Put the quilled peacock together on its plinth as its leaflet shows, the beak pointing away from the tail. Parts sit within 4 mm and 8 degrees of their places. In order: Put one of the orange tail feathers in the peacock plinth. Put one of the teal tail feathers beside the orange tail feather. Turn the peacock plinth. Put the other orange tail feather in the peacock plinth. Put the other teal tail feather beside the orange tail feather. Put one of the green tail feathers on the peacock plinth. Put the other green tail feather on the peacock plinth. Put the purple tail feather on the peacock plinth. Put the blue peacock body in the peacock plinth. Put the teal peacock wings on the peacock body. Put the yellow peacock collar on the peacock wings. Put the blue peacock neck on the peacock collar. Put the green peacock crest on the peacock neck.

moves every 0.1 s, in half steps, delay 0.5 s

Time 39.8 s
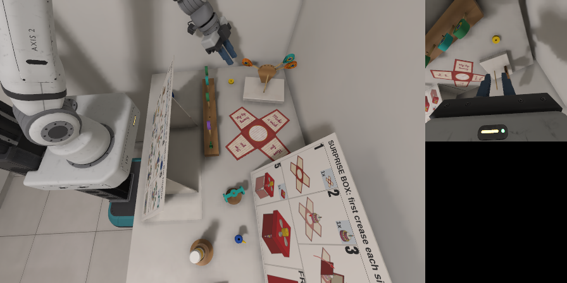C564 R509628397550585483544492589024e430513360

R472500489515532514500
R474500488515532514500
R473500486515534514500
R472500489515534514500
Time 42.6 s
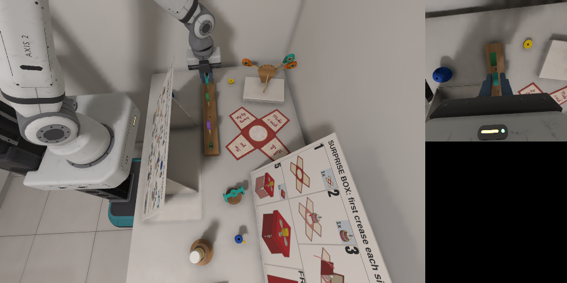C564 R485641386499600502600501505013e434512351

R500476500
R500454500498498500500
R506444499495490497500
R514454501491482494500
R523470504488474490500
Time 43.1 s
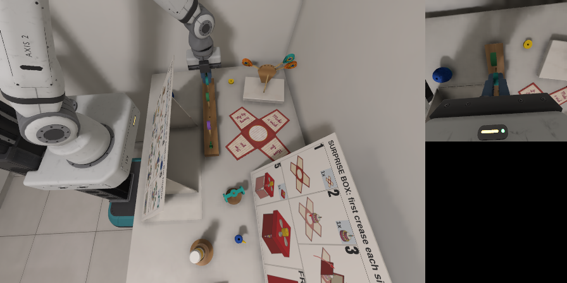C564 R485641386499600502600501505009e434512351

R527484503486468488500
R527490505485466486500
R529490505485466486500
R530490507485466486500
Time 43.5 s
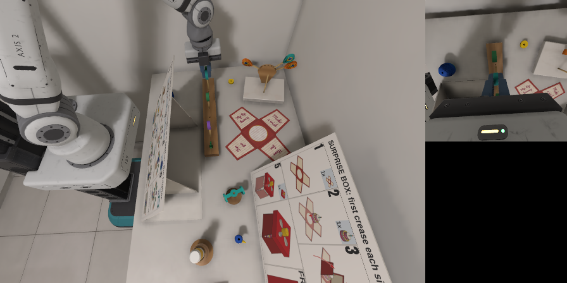C564 R485634386500600500600500508009e430509349

R532488507485466486500
R532488507485466484500
R534486508485468484500
R534486510483468487500
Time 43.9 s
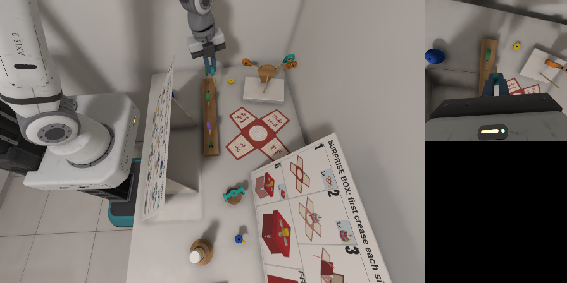C564 R491629387510599491594493532009e429509350

R536486510483466487500
R536486510485466486500
R536484510485466486500
R537484512485466486500
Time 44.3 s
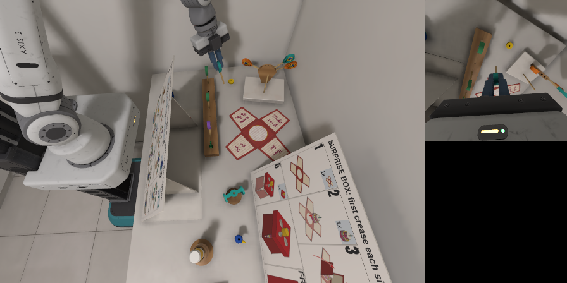C564 R498627388523596485583489555009e429509352

R539484513485466486500
R539484513485466486500
R537484516485466484500
R538484518485466484500
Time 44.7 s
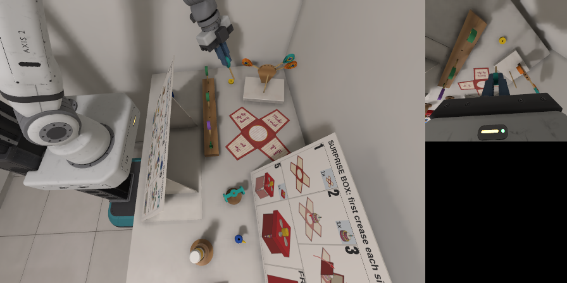C564 R505624391536592482566489574009e429510354

R536484520485468486500
R533488527488470488500
R528496534490474490500
R526508530492482491500
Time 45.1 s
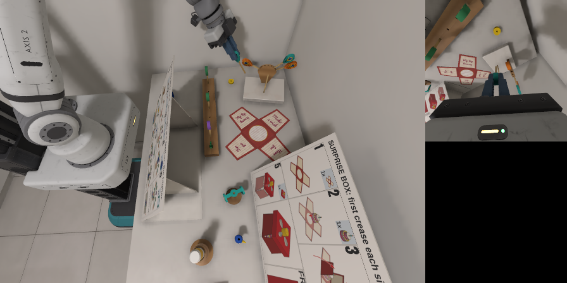C564 R513621393548586483545493589009e430511356

R523516524495490495500
R515514514
hold
hold
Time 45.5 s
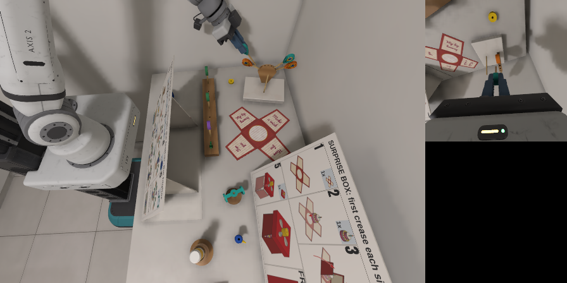C564 R520618398560579487523498597009e431512357

hold
hold
R499500496
R498502490
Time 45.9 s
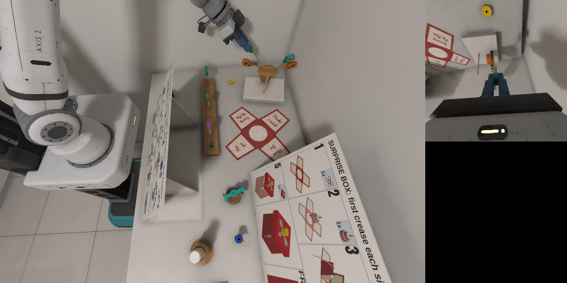C564 R524621403563577489517501599009e434516361

R500504488
R500504488
R500504488
R500504488
R505506493
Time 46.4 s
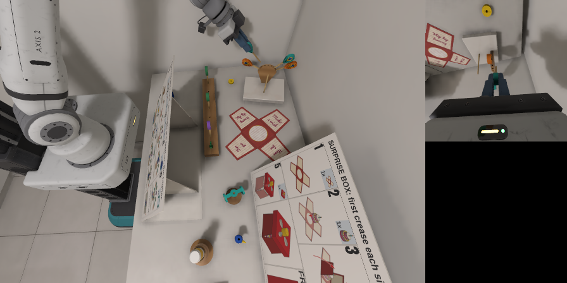C564 R524621402563577489517501599009e434515361

R508508497
R508510499
R506508499
R506508499
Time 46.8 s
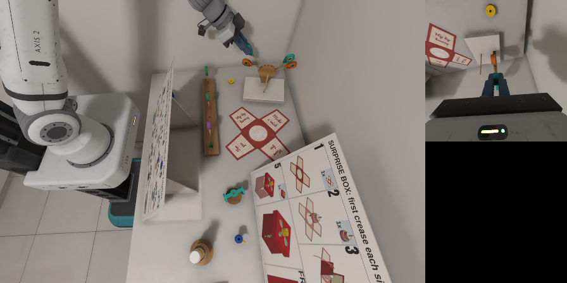C564 R524622400563577489517501599009e434515360

R508510499
R508510499
R508508499
R508508499
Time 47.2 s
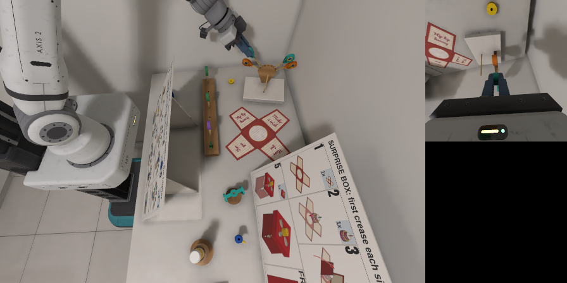C564 R525623399563577489517501599009e435516360

R506508499
R504506499
R500500500
hold
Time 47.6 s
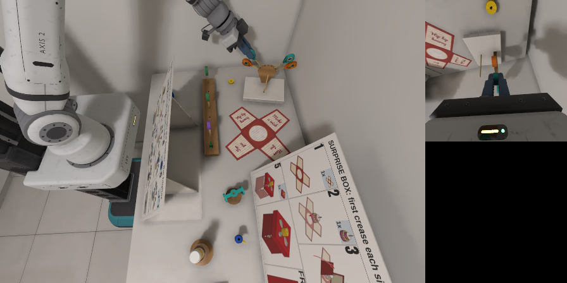C564 R527625399563577489517501599009e437517361

hold
hold
hold
hold
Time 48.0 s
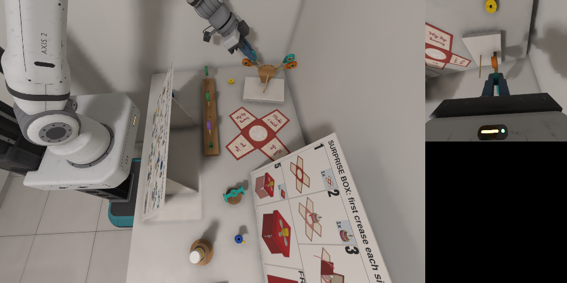C564 R528626399563577489517501599009e438518361

R500500500500500500515
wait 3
R500498498
R490486500
R474468505
R460462501505504503500
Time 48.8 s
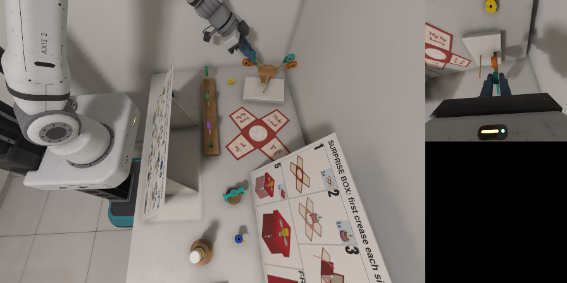C564 R528626399563577489517501599018e438518361

R456468494512510510500
R462484482517516515500
R469496477522522520500
R471504475522524522500
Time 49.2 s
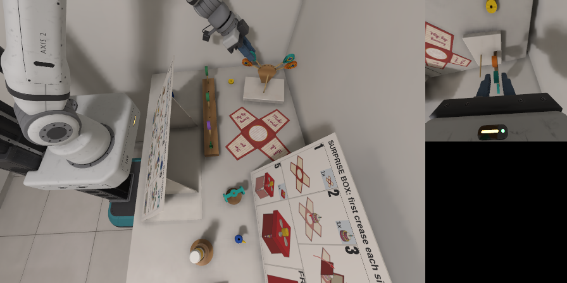C564 R527625399563577489517501599024e437517361

R473506474524524522504
R473508474524524520500
R473506474524524520500
R473506474522524522500
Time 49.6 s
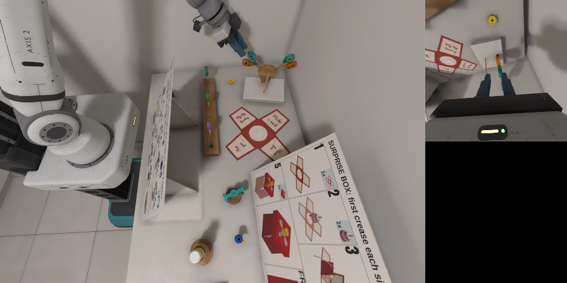C564 R518619396556582491525494597024e431512356

R473506474522524522500
R473506476524524520500
R471506477524524520500
R473506476524522522500
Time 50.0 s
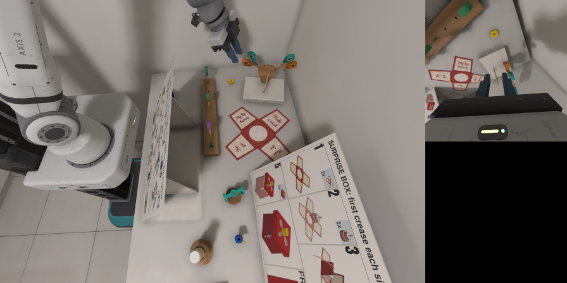C564 R514620392543590496541484590026e429509351

R475504476524522522500
R473504476522524522500
R471504477522524522500
R474504478524524520500
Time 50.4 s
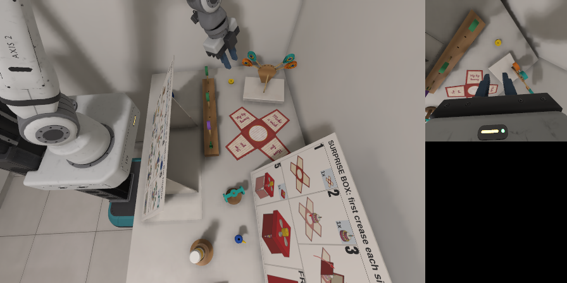C564 R507622386528596507561477576028e429507345

R475504476524524520500
R475502476524524520500
R474502478524522522500
R476502478524524522500
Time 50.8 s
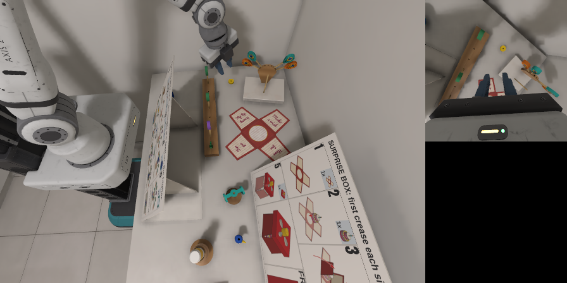C564 R502623381515597519576476560028e428506340

R475502476522524522500
R475502476522524520500
R476502478524522520500
R478504478524522520500
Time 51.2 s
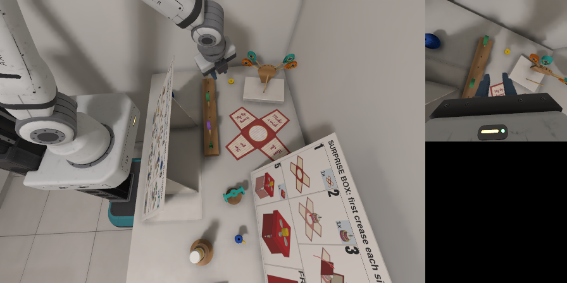C564 R497623377507594532587479544028e428505335

R480506479522522519500
R483510483517518515500
R485514486512514512500
R492514491508508509500
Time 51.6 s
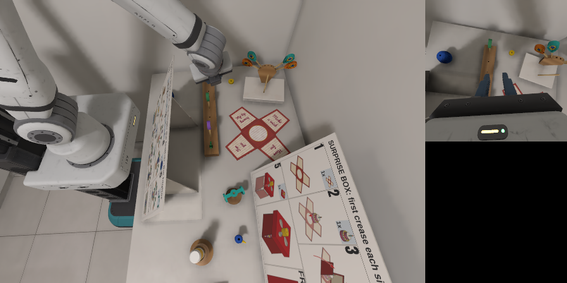C564 R491624372499587549597488523028e429504330

hold
hold
R498500500500500500500
hold
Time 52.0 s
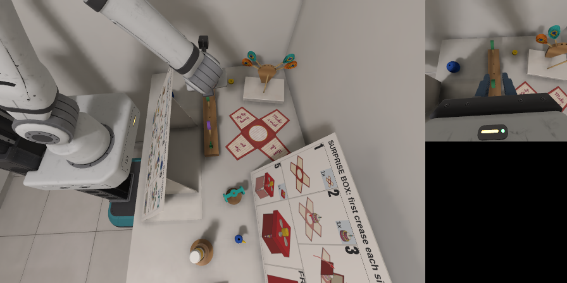C564 R487625368497579561600498508028e431505326

hold
R500510500
R498526498
R496540499
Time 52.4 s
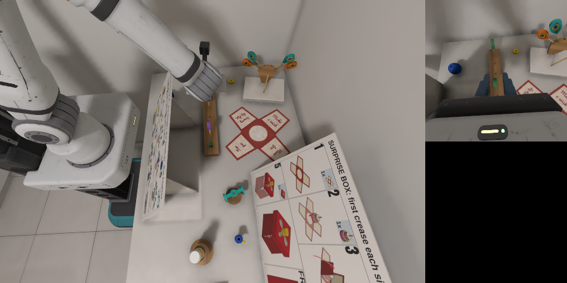C564 R487627367496578563600501505028e433506325

R494546499
R494540501
R496530501498500500479
R498518500
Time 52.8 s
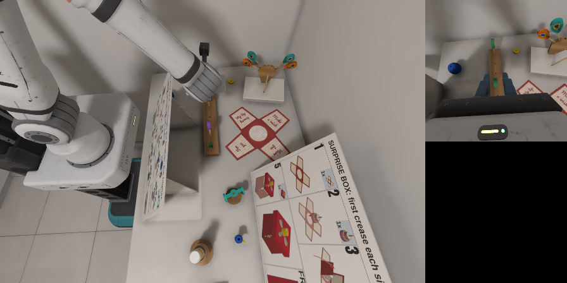C564 R487628367496578563600501505028e434506325

R500510500
R500504500
hold
hold
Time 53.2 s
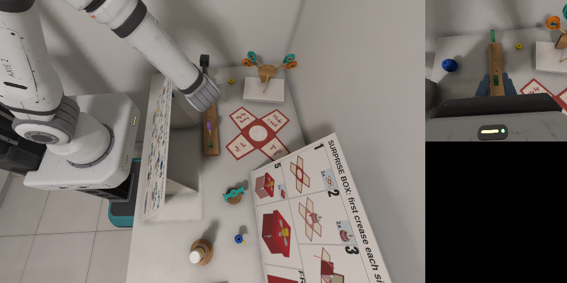C564 R485637367496578563600501505028e440510326

R500478498
R502452500500502500500
R516436511498508500500
R537436528496516503500
R563442544493526505500
